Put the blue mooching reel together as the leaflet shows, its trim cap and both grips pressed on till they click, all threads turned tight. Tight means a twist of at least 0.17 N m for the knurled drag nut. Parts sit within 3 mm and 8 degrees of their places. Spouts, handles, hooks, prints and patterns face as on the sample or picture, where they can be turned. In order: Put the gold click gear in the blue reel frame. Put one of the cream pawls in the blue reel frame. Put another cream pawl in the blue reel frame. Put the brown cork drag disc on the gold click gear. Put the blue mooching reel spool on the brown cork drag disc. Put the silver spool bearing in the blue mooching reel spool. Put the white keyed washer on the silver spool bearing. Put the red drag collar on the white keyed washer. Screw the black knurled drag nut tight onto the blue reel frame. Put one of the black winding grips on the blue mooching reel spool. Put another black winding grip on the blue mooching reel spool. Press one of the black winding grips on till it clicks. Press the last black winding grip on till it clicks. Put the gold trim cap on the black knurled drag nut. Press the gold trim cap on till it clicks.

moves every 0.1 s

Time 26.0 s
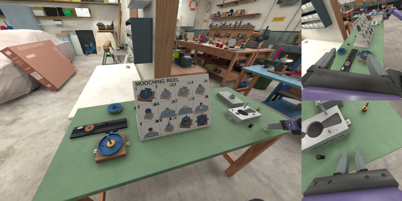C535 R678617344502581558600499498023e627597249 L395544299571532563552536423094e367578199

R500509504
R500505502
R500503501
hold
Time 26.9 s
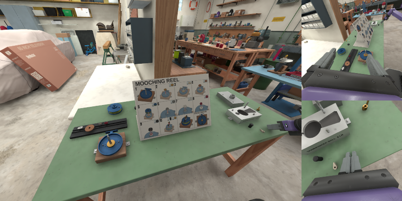C535 R678619345502581559600500497006e627598250 L395544299571532563552536423094e367578199

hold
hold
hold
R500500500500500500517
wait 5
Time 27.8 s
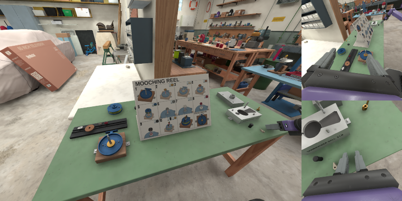C535 R678619346502581559600500497023e627598250 L395544299571532563552536423094e367578199

R500494498
R500487496
R500477493
R499470490499500500527
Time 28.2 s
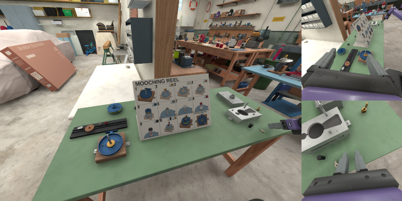C535 R678614344502581559600500497026e627597249 L395544299571532563552536423094e367578199

R499465485
R499468481
R499482485500500500500
R500498493
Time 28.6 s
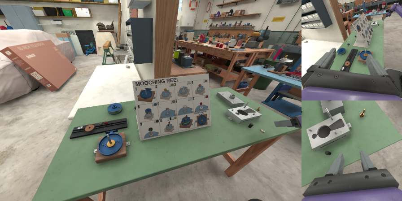C535 R677605339502581559600500497050e628595248 L395544299571532563552536423094e367578200

R500507499
R500507502
hold
R500501500
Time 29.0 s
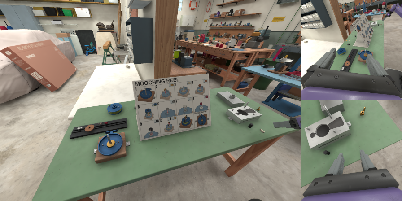C535 R677607339502581558600500497050e628596247 L395544299571532563552536423094e367578199

hold
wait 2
R496498499500498500500
R492496497500496500500
R485494494501492500500
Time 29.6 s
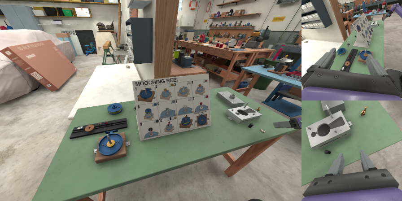C535 R676607338501581558600500499050e628596246 L395544299571532563552536423094e367578199

R480493491501489500500
R476493490500486500500
R475494490500486500500
R479501495500489500500
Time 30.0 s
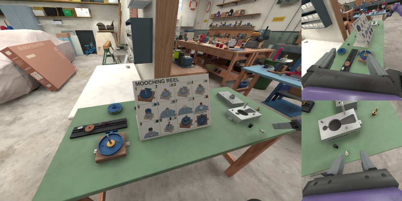C535 R669604335493581558599499513050e627597243 L395544299571532563552536423094e367578199

R486507499500493501500
R493510502
R498507502
R499504501500499500500
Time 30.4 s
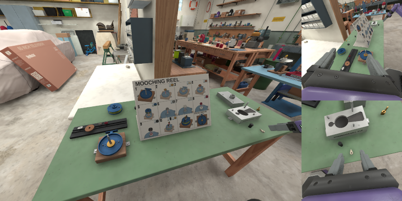C535 R665607335488581558598500519050e627598242 L395544299571532563552536423094e367578199

hold
R500500500
hold
hold
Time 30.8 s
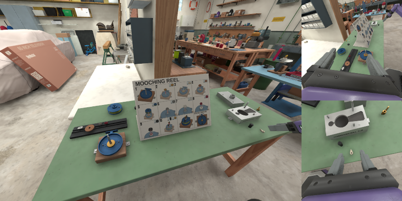C535 R665607335488581558598500520050e627599242 L395544299571532563552536423094e367578199

R499505503500500500473
R497511506
R496519511500501500500
R495524514
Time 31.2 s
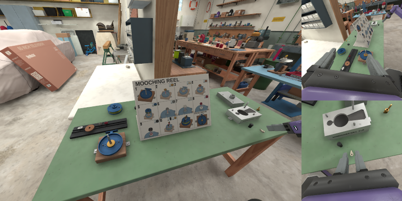C535 R664610337488581558598500520023e627600243 L395544299571532563552536423094e367578199

R496524513
R496520511
R497514507
R498510504
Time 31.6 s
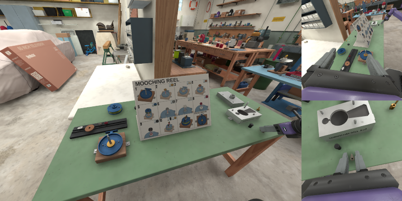C535 R663618341489581558598500519023e626602244 L395544299571532563552536423094e367578199

R499506502
R500503501
hold
hold
hold
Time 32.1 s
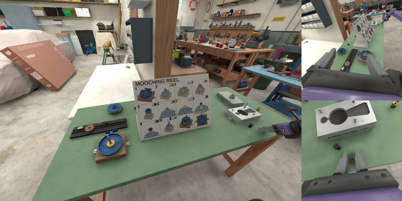C535 R663619342489581558598500519023e626602244 L395544299571532563552536423094e367578199

R500500500500500500485
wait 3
R500500500500500500495
hold
hold
R499493500
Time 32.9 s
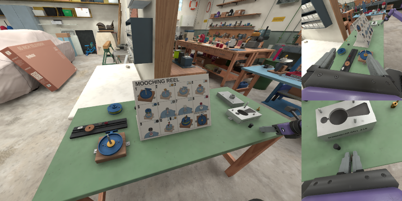C535 R663619342489581558598500519012e626602244 L395544299571532563552536423094e367578199

R496486500
R487480499500497500500
R474479497500494500500
R458481496500490500500
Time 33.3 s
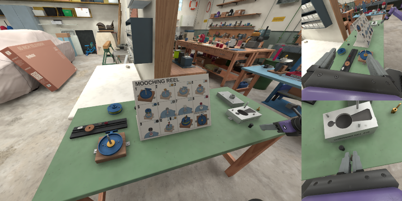C535 R660615342488581558598500521012e626601243 L395544299571532563552536423094e367578199

R445485494500488500500
R436488494500486500500
R433492493499484500500
R432493493499484501500
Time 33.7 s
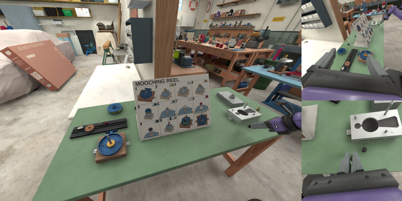C535 R639609340479581555593499537012e625603239 L395544299571532563552536423094e367578199

R432495492499484501500
R432496492500484501500
R432496492500484501500
R433496493500484501500
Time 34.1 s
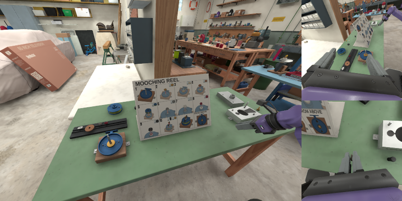C535 R615607337469581550585499553012e624605238 L395544299571532563552536423094e367578199

R433496493500484501500
R433497493500484501500
R432497492500484501500
R432497492500484501500
